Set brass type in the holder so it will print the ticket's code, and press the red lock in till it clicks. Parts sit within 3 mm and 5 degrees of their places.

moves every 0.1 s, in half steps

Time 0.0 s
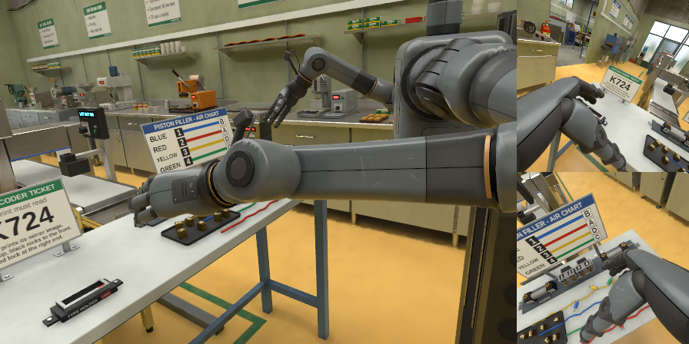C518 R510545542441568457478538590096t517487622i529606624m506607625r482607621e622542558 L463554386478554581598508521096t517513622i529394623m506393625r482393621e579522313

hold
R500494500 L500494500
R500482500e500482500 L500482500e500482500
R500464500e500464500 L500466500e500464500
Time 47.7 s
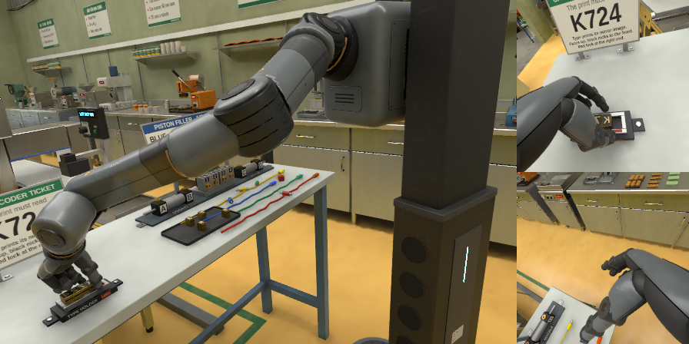C518 R577526597427568504540538583096t517487622i529606623m506607625r482607621e675524537 L404604403520593531595489471019t517478624i526428625m506456572r487459564e498521371

Lr500501503
Lm500500502r500501502
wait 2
L500496500
L500490500500502500500
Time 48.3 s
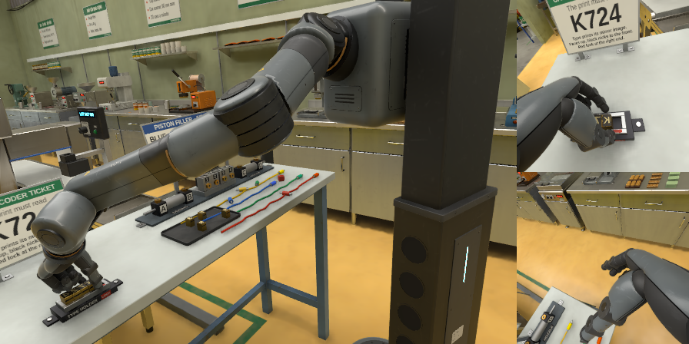C518 R577526597427568504540538583096t517487622i529606623m506607625r482607621e675524537 L404604404520593531595489471018t517478624i526430625m506456575r487460567e498520371

L505482505500504500500
L510478515500506500500
L518474530500510500500
L530472548500518500500
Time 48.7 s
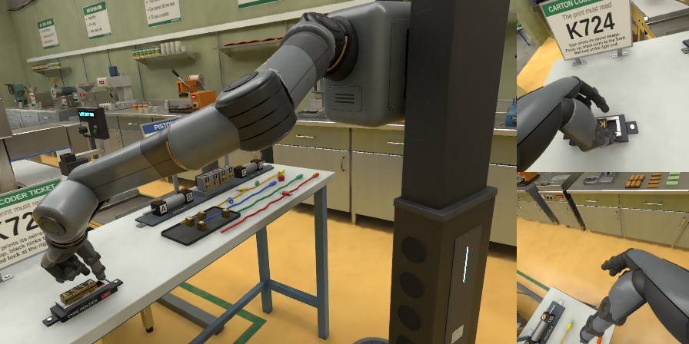C518 R577526596427568504540538583096t517487622i529606623m506607625r482607621e675524537 L406599407521593529593489466018t517478624i526430625m506456575r487460567e500518370

L543478568500526500500
L553482586500532500500e511508497
L560486596500536500500
L563488601502538499500
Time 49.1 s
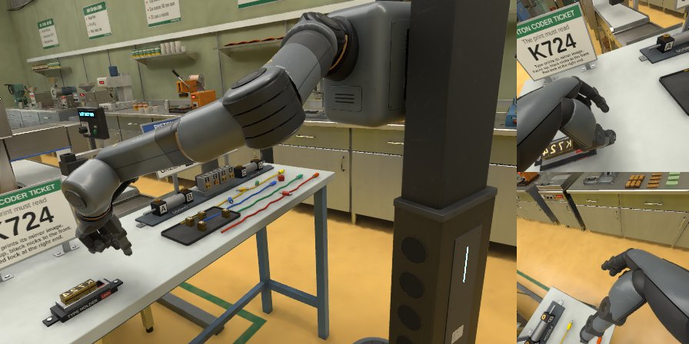C518 R577526596427568504540538583096t517487622i529606623m506607625r482607621e675524537 L418594425527593523583490445018t517478624i526430625m506456575r487460567e502517369

L564490603501538498500
L564492605500538500500
L564490603502540501500e470492512
L566490604502540499500
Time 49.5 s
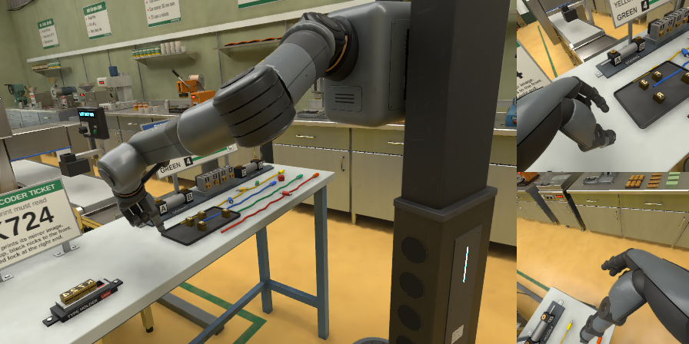C518 R577526597427568504540538583096t517487622i529606623m506607625r482607621e675524537 L432592448533593514563490423018t517478624i526430625m506456575r487460567e498516370

L566490604501538498500
L566490606500538500500
L566490606502538501500
L566490604502538499500
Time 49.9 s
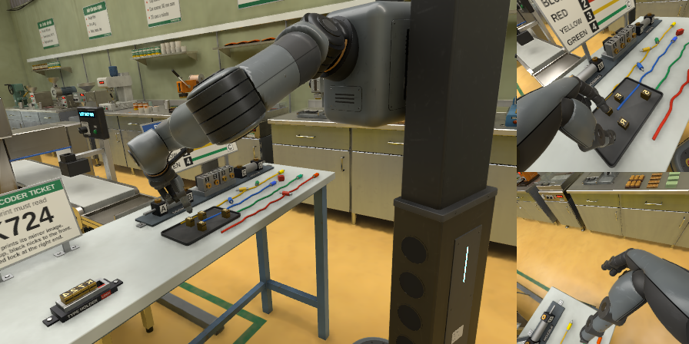C518 R577526596427568504540538583096t517487622i529606623m506607625r482607621e675524537 L445591468536593505541489409018t517478624i526430625m506456575r487460567e487517377

L566494604501538498500e436506557
L566498604500538500500
L566500604502538501500
L568502605502538499500
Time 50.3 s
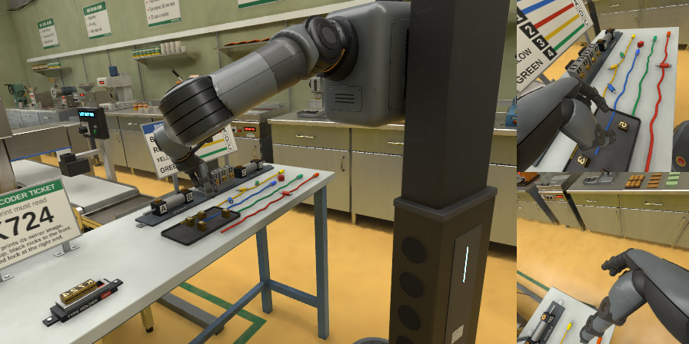C518 R577526597427568504540538583096t517487622i529606623m506607625r482607621e675524537 L462590493536593493509489401018t517478624i526430625m506456575r487460567e474520391

L568506605502538499500
L567508606502538501500
L569508607502538501500
L570508605502538501500
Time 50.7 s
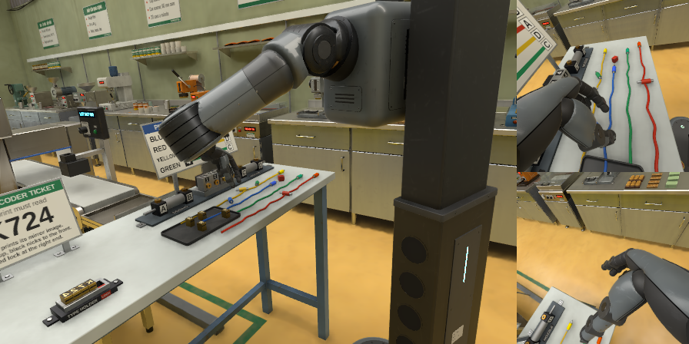C518 R577526596427568504540538583096t517487622i529606623m506607625r482607621e675524537 L476592516532593483479490403018t517478624i526430625m506456575r487460567e466533414

L570508605502540501500
L570508605502540501500
L570508605502538501500
L570508603500538500500
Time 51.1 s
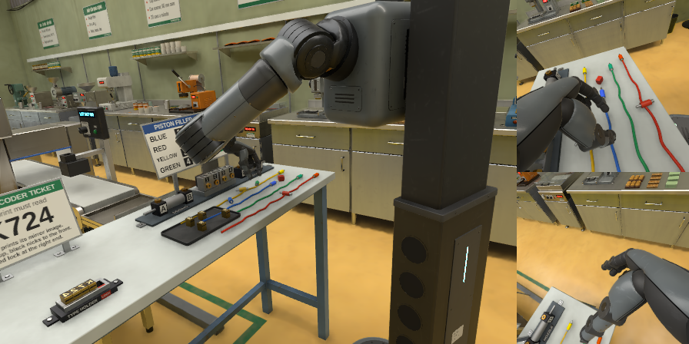C518 R577526597427568504540538583096t517487622i529606623m506607625r482607621e675524537 L491594539526593475451490413018t517478624i526430625m506456575r487460567e467541443

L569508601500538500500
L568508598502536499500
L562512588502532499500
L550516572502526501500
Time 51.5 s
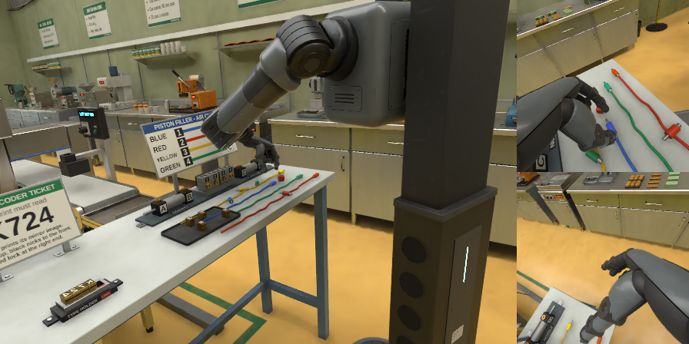C518 R577526597427568504540538583096t517487622i529606623m506607625r482607621e675524537 L506596561519593468429490431018t517478624i526430625m506456575r487460567e477540473

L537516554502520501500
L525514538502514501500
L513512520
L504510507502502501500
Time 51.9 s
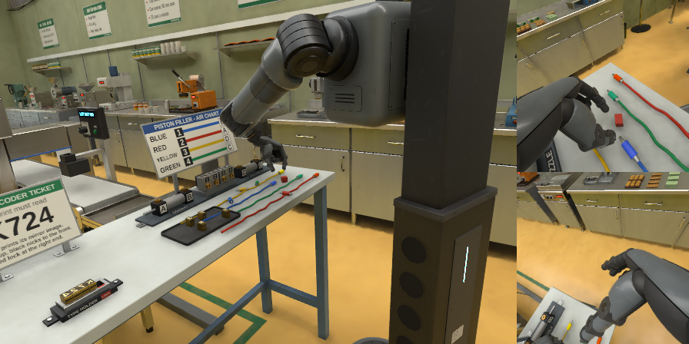C518 R578526597427568504540538583096t517487622i529606623m506607625r482607621e675524537 L512599570515593467421491439018t517478624i526430625m506456575r487460567e486536487

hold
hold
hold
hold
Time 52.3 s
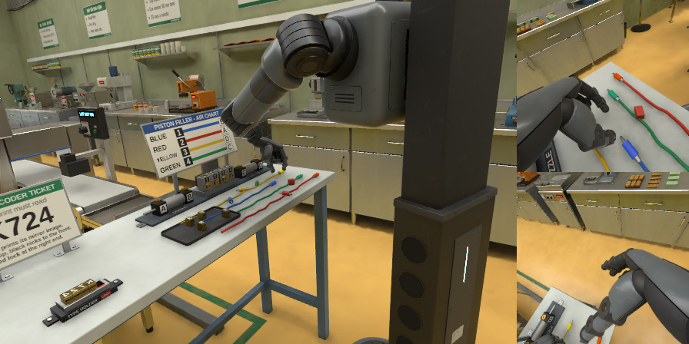C518 R577526597427568504540538583096t517487622i529606623m506607625r482607621e675524537 L512600570515593467421491439018t517478624i526430625m506456575r487460567e487536487

L500496500
L501490498
L504484493
L508480486
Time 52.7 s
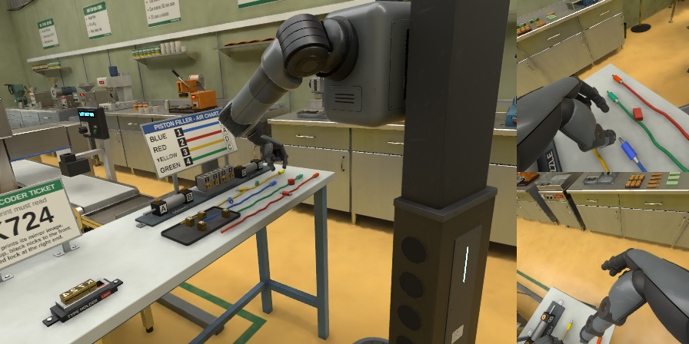C518 R577526597427568504540538583096t517487622i529606623m506607625r482607621e675524537 L513598569514593467421491439018t517478624i526430625m506456575r487460567e486537486

L518480474
L523488463
L527500458498500499500
L526510460
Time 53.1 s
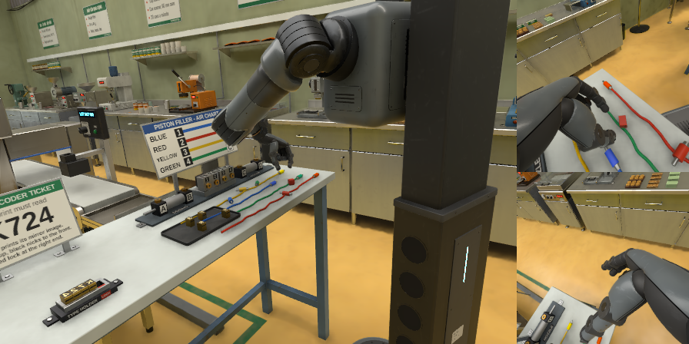C518 R577526596427568504540538583096t517487622i529606623m506607625r482607621e675524537 L518596561514593467421491439018t517478624i526430625m506456575r487460567e481540478

L521520469500498500500
L514524479
L507518490
L503512497
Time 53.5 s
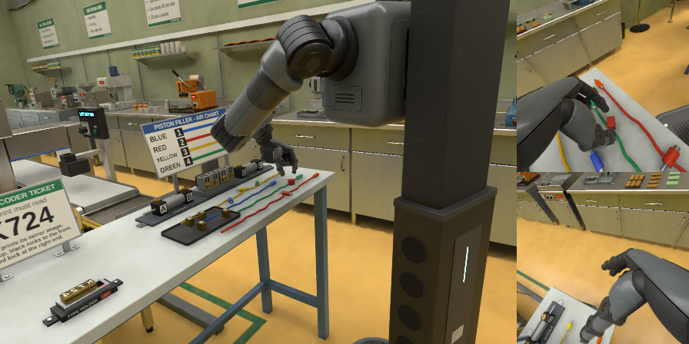C518 R577526597427568504540538583096t517487622i529606623m506607625r482607621e675524537 L521600557515593467422491438018t517478624i526430625m506456575r487460567e481544473

hold
hold
hold
L502504501
L506508502
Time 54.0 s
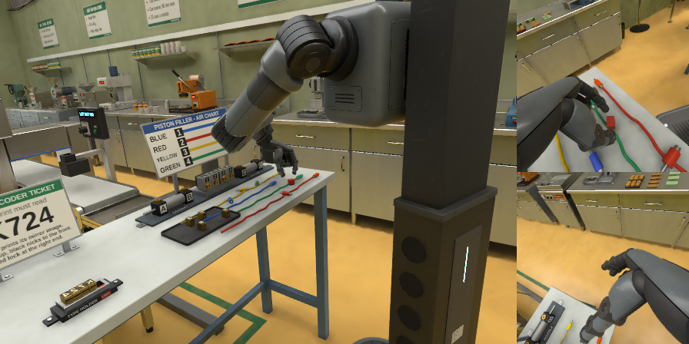C518 R577526597427568504540538583096t517487622i529606623m506607625r482607621e675524537 L521601557515593467422491438018t517478624i526430625m506456575r487460567e481544473

L510514501
L510520501500498500500
L508524500
L504524499t500497500i500502500
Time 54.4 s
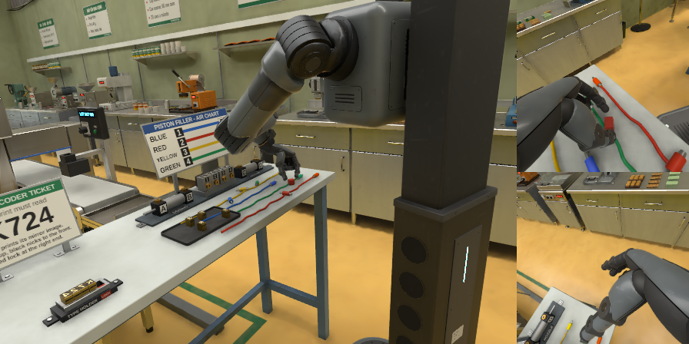C518 R577526597427568504540538583096t517487622i529606623m506607625r482607621e675524537 L523605558515593467422491438018t517478624i526430625m506456575r487460567e483545474

L502518499t500495500i500505500
L500510500
Lt500496500i500505500
L500500500t500496500i500505500
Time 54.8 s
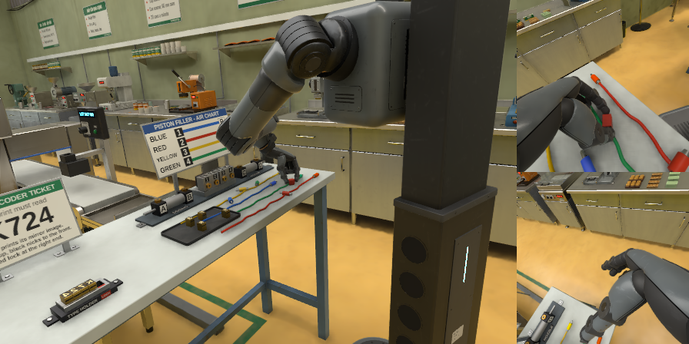C518 R577526597427568504540538583096t517487622i529606623m506607625r482607621e675524537 L523608557515593467422491438011t517473623i525435625m506456575r487460567e484546474

hold
Lt500496500
Lt500495499i499505498m500500499
Lt501490497i499511496m500500497r500500497
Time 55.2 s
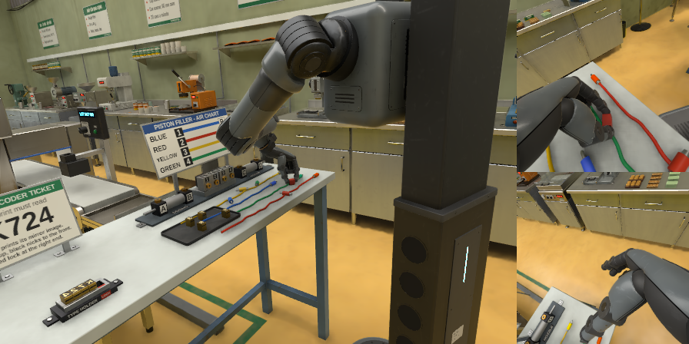C518 R577526597427568504540538583096t517487622i529606623m506607625r482607621e675524537 L523608557515593467422491438007t517471624i525437625m506456574r487460566e484546474

Lt502486495i499515494
L500494500i499514495m500500497r500500497
L500486500t503485496i499515495m500500497r500500497
L500474500m500500497r500500497
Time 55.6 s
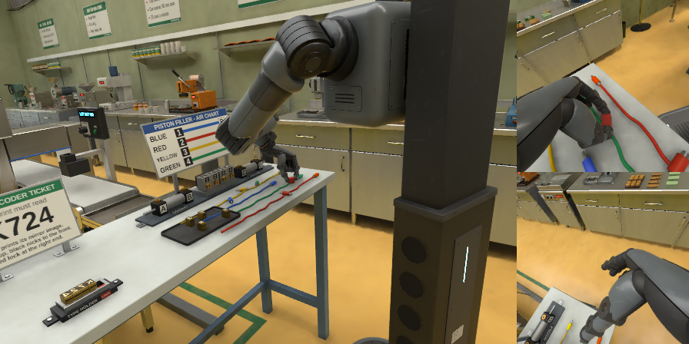C518 R577526597427568504540538583096t517487622i529606623m506607625r482607621e675524537 L523606558515593467422491438006t516470623i525439624m506456570r487460562e484546474

L499464498m500500497r500500497
L493458490500496500500m500500497r500500497e475488485
L483456479500490500500
L466462459500482500500m500500497r500499498
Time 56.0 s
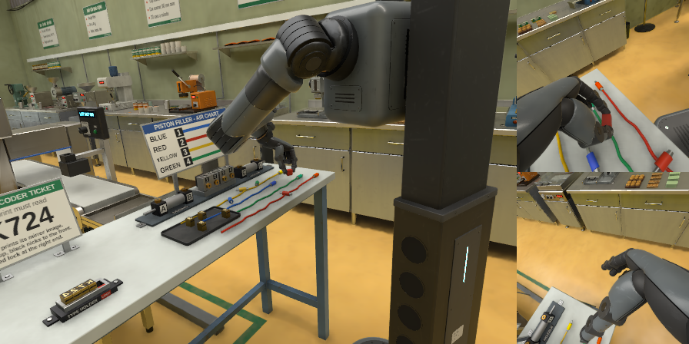C518 R578527597426568504540538583096t517487622i529606623m506607625r482607621e675524537 L521597554516593468426491434006t516470623i525439625m506456567r487460559e479544470

L450470440498476499500
L435478421498468499500
L424484408500462500500m500499498r500499499
L422488403500460500500
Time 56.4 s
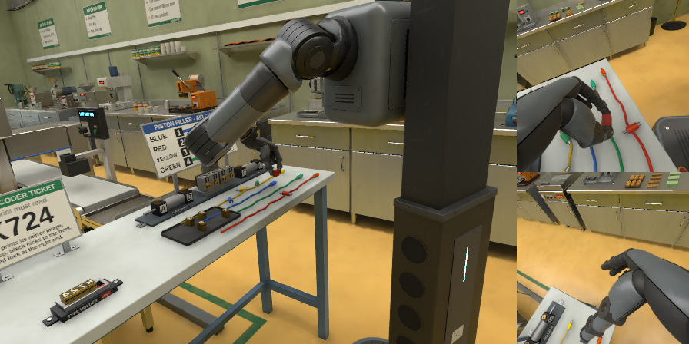C518 R577526597426568504540538583096t517487622i529606623m506607625r482607621e675524537 L506592536524594474445491417006t516470623i525439625m506455564r487459558e470544445

L422488401499460498500
L422488403498460499500r500499499
L422488403498460499500
L422488403500460500500
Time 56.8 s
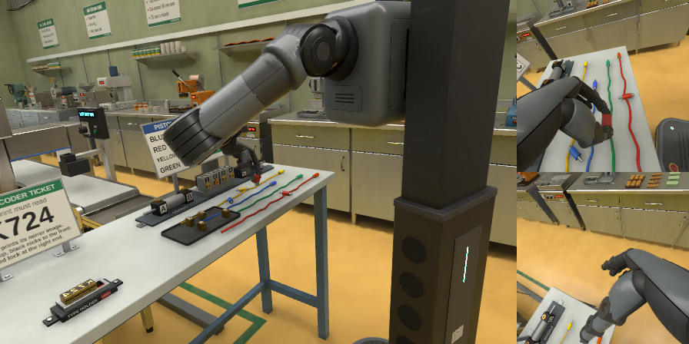C518 R577526597426568504540538584096t517487622i529606623m506607625r482607621e675524537 L491589517531593481470491405006t516470623i525439625m506455564r486458557e467535415

L422488401500460500500
L424488401498460499500
L424488401498460499500e538430403
L422490401498460499500e552446411
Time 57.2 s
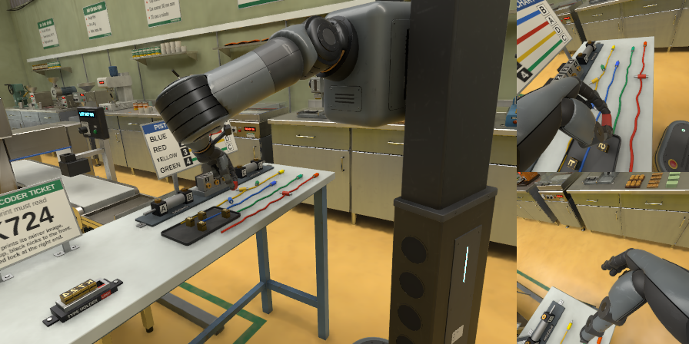C518 R577526596426568504540538583096t517487622i529606623m506607625r482607621e675524537 L473586493535593493504491400006t516470623i525439625m506455564r486457557e473518391

L422494401498460499500
L422500401500460500500
L422504401500458500500
L423508399498458499500
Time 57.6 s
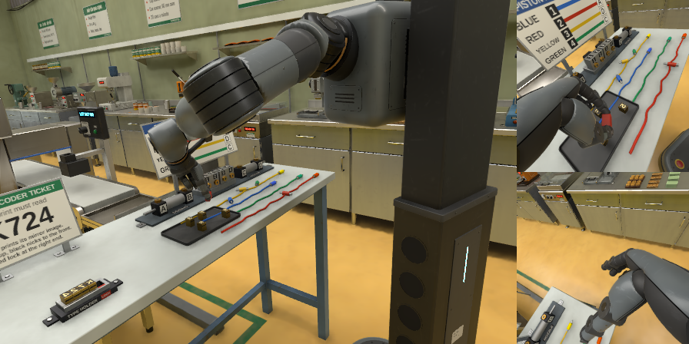C518 R577526596426568504540538583096t517487622i529606623m506607625r482607621e675524537 L456586472536593505534491407006t516470623i525439625m506455564r486457557e488513375

L421512398498460499500
L423512399498460499500e568532472
L423512399498458499500e573558483
L425514398500458500500e559546492
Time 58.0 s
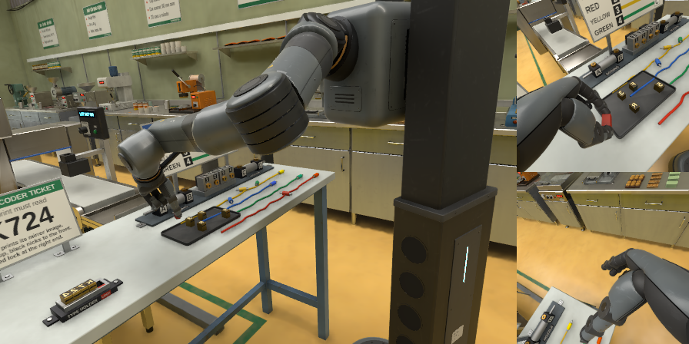C518 R577526597427568504540538583096t517487622i529606623m506607625r482607621e675524537 L439588450533593515561491422006t516470623i525439625m506455564r486457557e503519369

L426514400499460502500e541526495
L426512400498460501500e532534503
L426512402498458499500e523534507
L428512403500458500500e509518505
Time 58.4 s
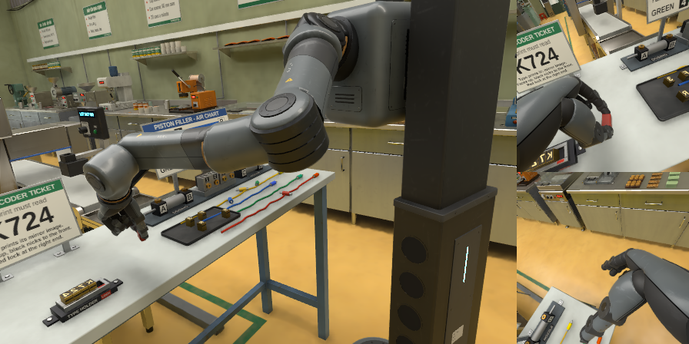C518 R577526596427568504540538583096t517487622i529606623m506607625r482607621e675524537 L425590431528593523580490441006t516470623i525439625m506455564r486457557e510526369

L429512405500460500500
L437516415498464499500
L449522431498472501500t505485496
L464526452499480502500
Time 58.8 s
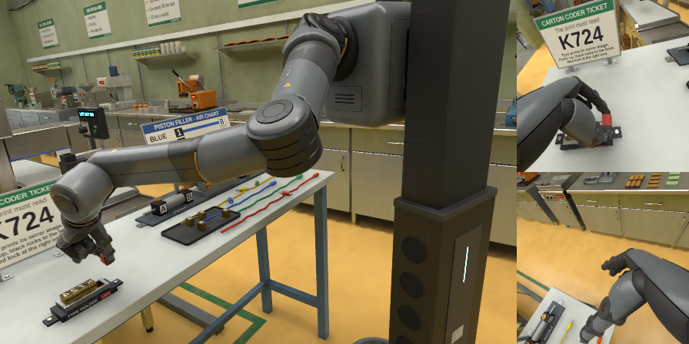C518 R577526596427568504540538584096t517487622i529606623m506607625r482607621e674524537 L411593412521593530593490465007t516470623i525439625m506455564r486457557e509528371

L477528471499486502500
L489522487
L499516496
hold
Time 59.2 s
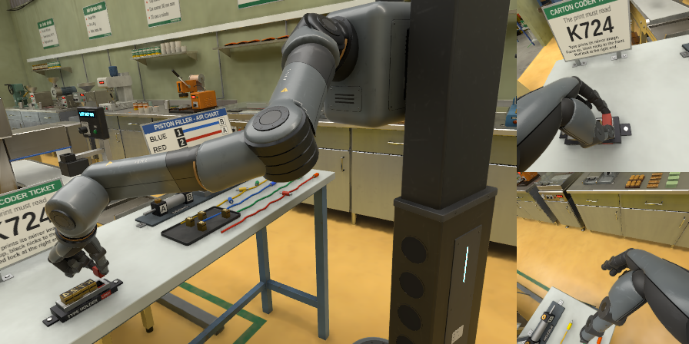C518 R577526597427568504540538583096t517487622i529606623m506607625r482607621e674524537 L408598408519593531595491470007t518470623i525438625m506455564r486457557e508531372

hold
hold
L500502500
L498504499501502498500t502485496
L497506497
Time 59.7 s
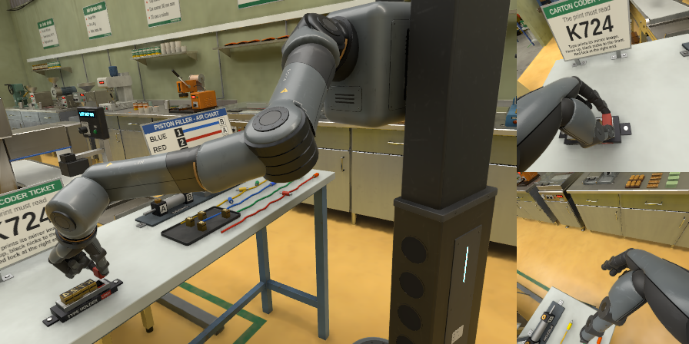C518 R577526597427568504540538583096t517487622i529606623m506607625r482607621e675524537 L408599408519593531595490470007t518470623i525438625m506455564r486457557e507531373

L495506495501504498500
L495508495501506498500
L495508495502504499500
L497510497502502499500
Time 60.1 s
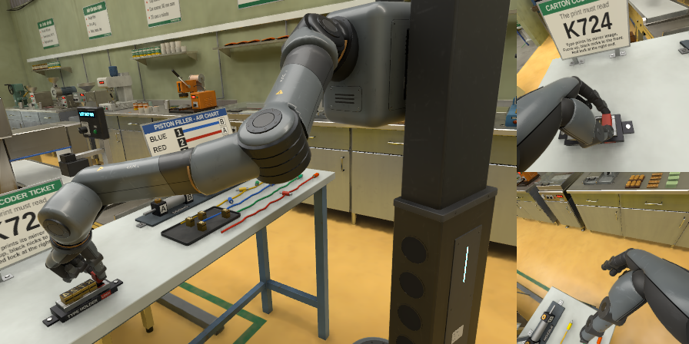C518 R577526597427568504540538583096t517487622i529606623m506607625r482607621e675524537 L407601407521593531594490467007t517470623i525438625m506455564r486457557e505532374

L499510498
L499510498
L500510500
L500510500
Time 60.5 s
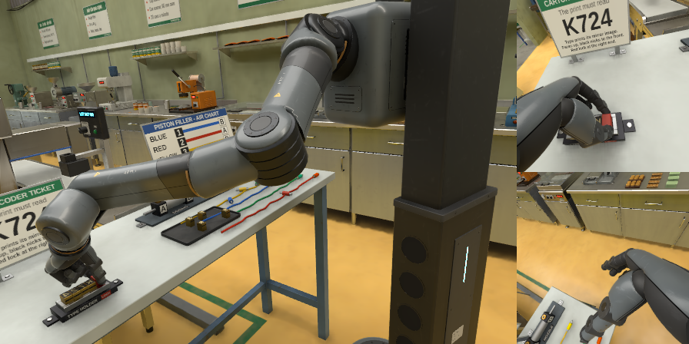C518 R577526597427568504540538583096t517487622i529606623m506607625r482607621e675524537 L406603407522592532594489466007t517470623i525438625m506455564r486457557e504533375

L500508500
L500506500t501492498i499507498
Lt500499500i500499500
L500500500t500501500
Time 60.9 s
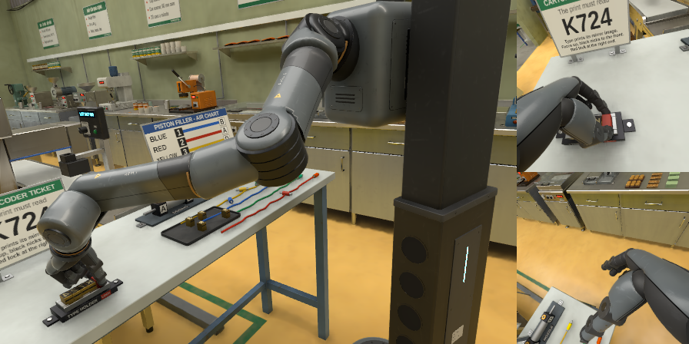C518 R578526597426568504540538583096t517487622i529606623m506607625r482607621e674524537 L406604407521592532594490466008t516471624i525439624m506455564r486457557e504533375

Li500497500
Lt500501499i500497500
Lt500502499i500496500
Lt501506500i501492501m500501504r500501504
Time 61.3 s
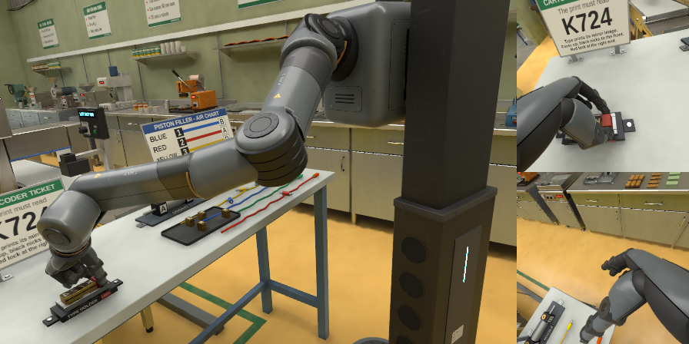C518 R577526597427568504540538583096t517487622i529606623m506607625r482607621e674524537 L406604407522592532594489466011t516473623i525435624m506455564r486457557e504533375

Lm500500506r500502506
L498500499m500500506r500502507
L498498499m500500506r500501505
L500492500m500501505r500500504
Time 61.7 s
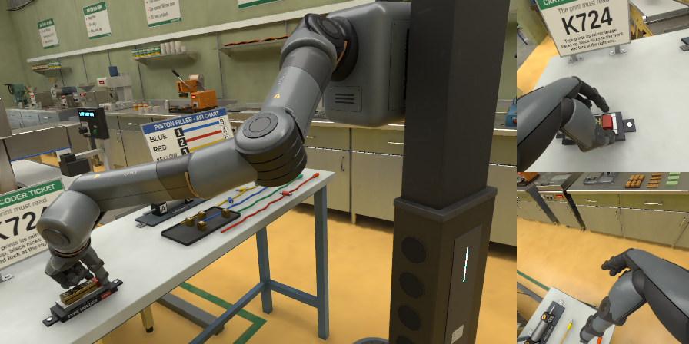C518 R577526597427568504540538583096t517487622i529606623m506607625r482607621e675524537 L406604407522592531594489466019t517478624i526429625m506455570r487460564e504533375

L502484499499500502500m500501504
L505478497495500505500r500500502
L513478498487500511500
L522480496479500517500m500500501
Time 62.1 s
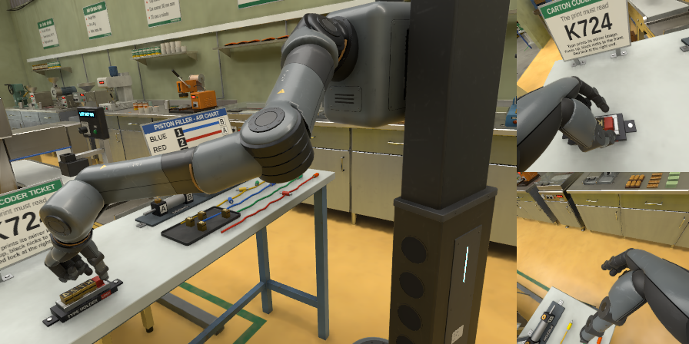C518 R577526597427568504540538583096t517487622i529606623m506607625r482607621e675524537 L407600406519594528594491467019t517479624i526429625m506456574r487460566e507531372

L527490493476500520500
L525500493475500522500
L518508497481500517500
L510516501489502509500
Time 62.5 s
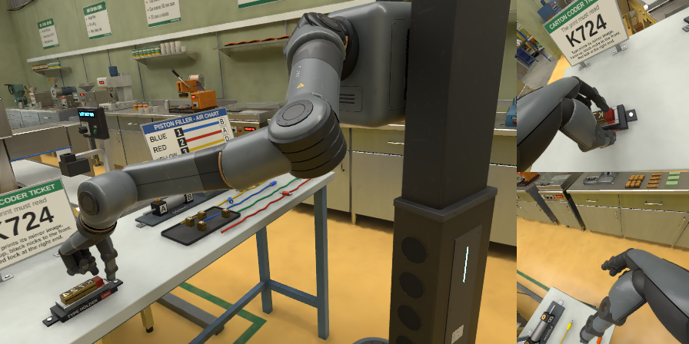C518 R578526597427568504540538583096t517487622i529606623m506607625r482607621e674524537 L412599404503600509595500468019t517479624i526429625m506456575r487460567e517529369

L504520499
L500520500
L501520498
L503522497
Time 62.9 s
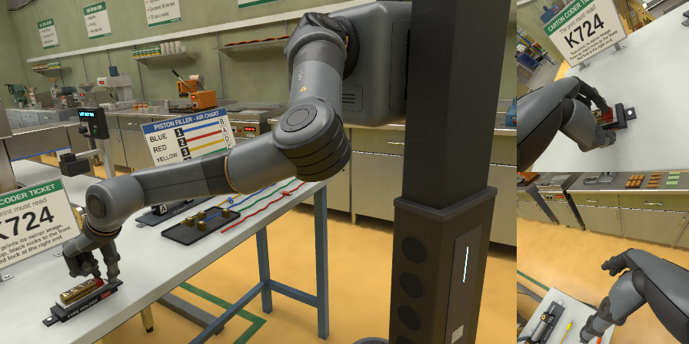C518 R578526597426568504540538583096t517487622i529606623m506607625r482607621e674524537 L412601405500600508594502467018t517479624i526431625m506456575r487460567e518531370

L503524497
L503524497499498496500i500497500
hold
hold
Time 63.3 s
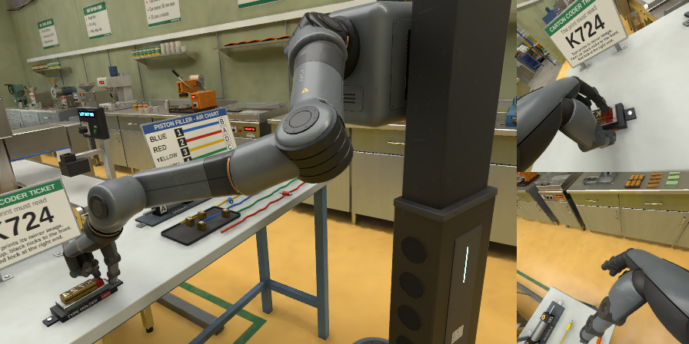C518 R578527597426568504540538583096t517487622i529606623m506607625r482607621e675524537 L412601405499600508594504467018t517479624i526431624m506456575r487460567e518531370

Li501496502
L503518497t500498500i500497501
L503512497t500493499i500502500m500500499r500500499
L501502496t500487498i499509499m500500497r500500497
L501484498t501485497i499513498
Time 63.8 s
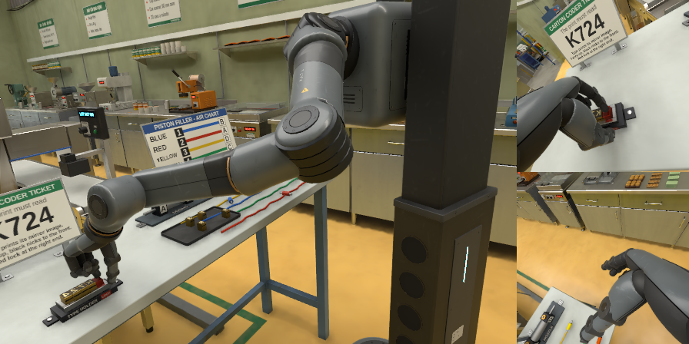C518 R578527597427568504540538583096t517487622i529606623m506607625r482607621e675524537 L412601405500600508595502468012t517473623i526431624m506456574r487460566e518531370

L501466496499500496500t500505501i500498501m500500501r500500501
L502452494504500495500e504490495
L501454482511500491500t499514502i501489502e504504501
L500464469517500484500t500513500i501489500e496508505
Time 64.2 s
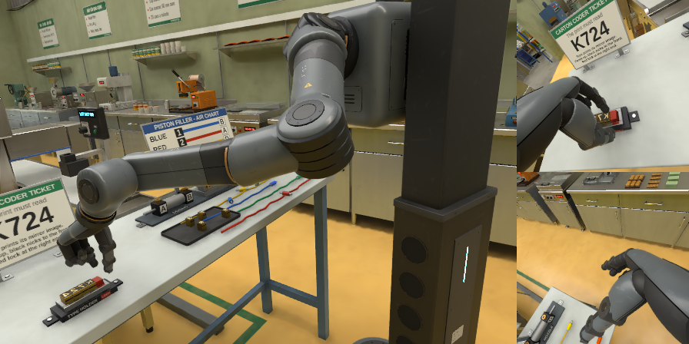C518 R578526597427568504540538583096t517487622i529606623m506607625r482607621e675524537 L413592403505599511595499468017t517476624i526430625m506456575r487460566e519529369

L501472461522500481500t500515500i501486500e486504504
L499474458524500480500t500517500i502483500
L501468467521500483500t500518500i502482500
L501456482513500491500t500518500i502483500
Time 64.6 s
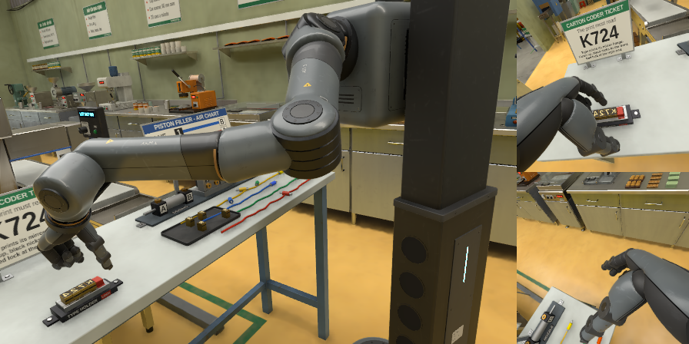C518 R577526596427568504540538584096t517487622i529606623m506607625r482607621e674524537 L413586395517595526594492467041t517493624i527414625m506456575r487460567e516529369

L502452494505500495500t500518498i501484499e495504503
L501456498e498510506
L500466500
L500478500
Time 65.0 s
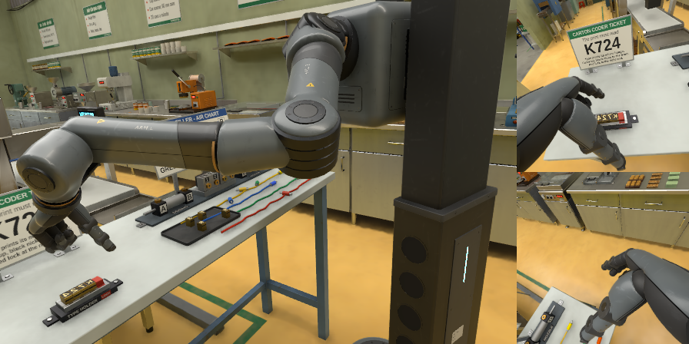C518 R577526597427568504540538583096t517487622i529606623m506607625r482607621e675524537 L414576394520593530594491467070t517512622i529395624m506456575r487460567e516529369

L501488498
hold
hold
hold
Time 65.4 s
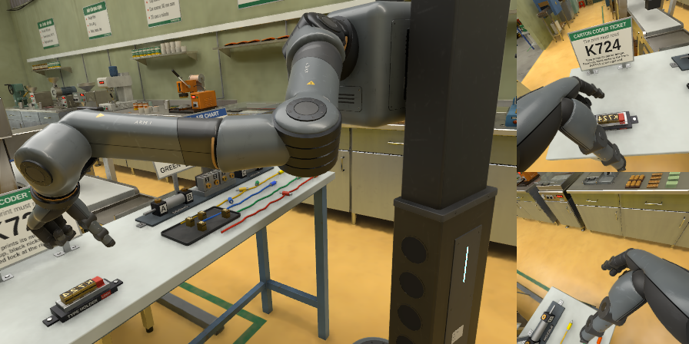C518 R577526596427568504540538583096t517487622i529606623m506607625r482607621e675524537 L414574394520593530594491467071t517513622i529395624m506456575r487460567e516528369

hold
hold
hold
hold
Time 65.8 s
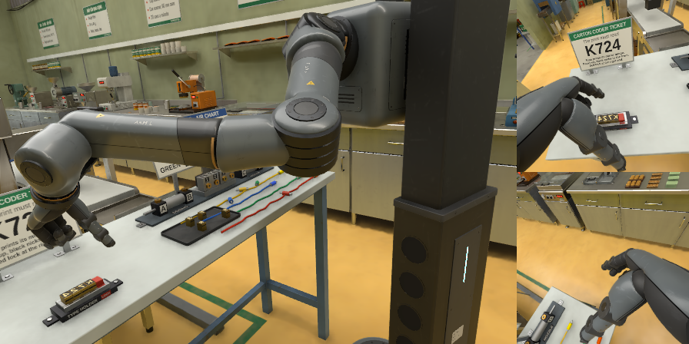C518 R577526596427568504540538583096t517487622i529606623m506607625r482607621e675524537 L414574394520593530594491467071t517513622i529395624m506456575r487460567e516528369

hold
hold
hold
hold
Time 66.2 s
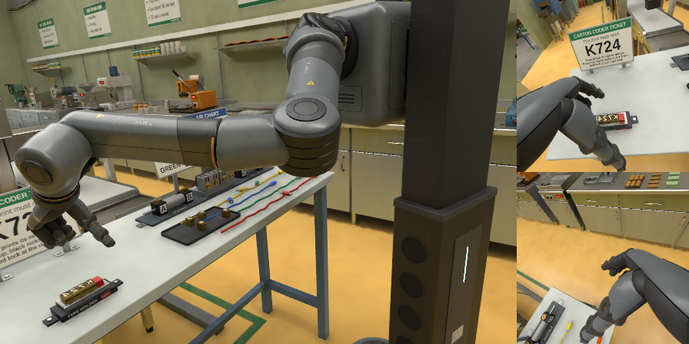C518 R577526596427568504540538583096t517487622i529606623m506607625r482607621e675524537 L414574394520593530594491467071t517513622i529395624m506456575r487460567e516528369

done
